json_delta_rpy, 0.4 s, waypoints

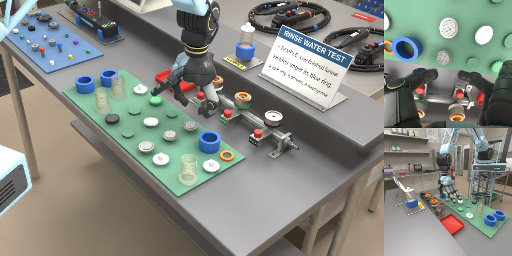R 710 -187 915, 1 1 -100, 30 95 2, 41, tips 0 -33 158, 30 122 159, 0 31 160, -30 122 159. Camera -231 -595 1626, 73 32 -60, 42 -91 4

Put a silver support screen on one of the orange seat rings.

{"arm": {"position": {"x": -22.9, "y": -6.0, "z": -14.0}, "rotation": {"roll": 0.7, "pitch": 0.3, "yaw": -5.7}, "thumb": {"thumb_x": 0.0, "thumb_y": 0.7, "thumb_z": 0.4}, "index": {"index_x": 0.0, "index_y": 2.5, "index_z": -2.0}, "middle": {"middle_x": 0.0, "middle_y": 0.2, "middle_z": -0.1}, "ring": {"ring_x": 0.0, "ring_y": 2.5, "ring_z": -2.6}}}
